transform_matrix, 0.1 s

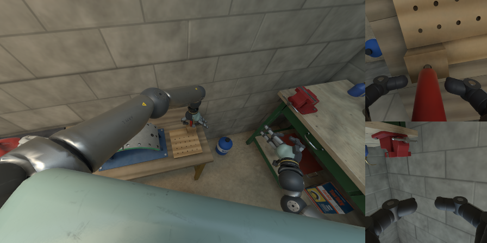R 501 -424 1086, 95 -26 -15, 26 97 -1, 21, tips 0 -20 129, 23 101 131, 0 18 131, -23 103 129. L 616 34 884, 0 0 -100, -11 99 0, 45, tips 0 32 129, 23 -103 129, 0 -30 130, -23 -96 135. Base. Head 10 56. Camera 125 9 1648, 55 10 -83, 17 -98 0
right matrix: -0.151 0.257 0.955 0.501 0.026 0.966 -0.256 -0.424 -0.988 -0.014 -0.152 1.086; gripper: 0.021; thumb: 0.000 -0.020 0.129; index: 0.023 0.101 0.131; middle: 0.000 0.018 0.131; ring: -0.023 0.103 0.129
left matrix: -0.994 -0.112 0.000 0.616 -0.112 0.994 0.001 0.034 0.000 0.001 -1.000 0.884; gripper: 0.045; thumb: 0.000 0.032 0.129; index: 0.023 -0.103 0.129; middle: 0.000 -0.030 0.130; ring: -0.023 -0.096 0.135
base: 0.000 0.000 0.000
head: 0.173 0.977

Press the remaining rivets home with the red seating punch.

right matrix: -0.151 0.257 0.955 0.501 0.025 0.966 -0.256 -0.424 -0.988 -0.015 -0.153 1.086; index: 0.023 0.103 0.129
left matrix: -0.994 -0.112 -0.001 0.616 -0.112 0.994 0.001 0.034 0.001 0.001 -1.000 0.884; ring: -0.023 -0.101 0.131
